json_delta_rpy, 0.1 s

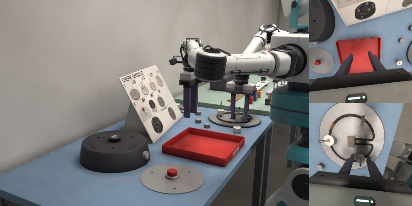R 338 -53 38, 0 0 -100, -99 -15 0, 50. L 360 323 138, 0 0 -100, 24 -97 0, 62. Base. Camera -369 1374 502, 64 -73 -25, -75 -66 0

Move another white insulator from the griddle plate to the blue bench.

{"right": {"grip": 0.08}}
